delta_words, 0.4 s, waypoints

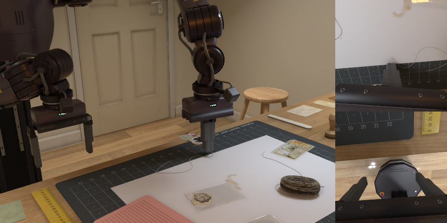R -249 362 749, 0 100 0, -83 0 -56, 110. L 87 359 773, 1 100 -3, -92 0 -40, 0. Camera 1135, -1 33 94, 100 3 0

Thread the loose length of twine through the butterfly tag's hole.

R right 0 tipaway 0 L right 20 up 4 near 48 tipnear 4 tipright 2 open 1
